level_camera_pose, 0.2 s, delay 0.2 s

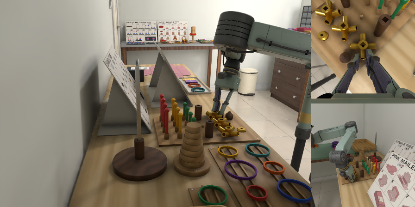R 256 372 956, -31 88 -37, -77 0 64, 16. Base. Camera 399, 0 34 94, 100 0 0
R564593489469588463423500564016 B500500500

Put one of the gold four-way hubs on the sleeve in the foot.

R563586488469588463423500564000
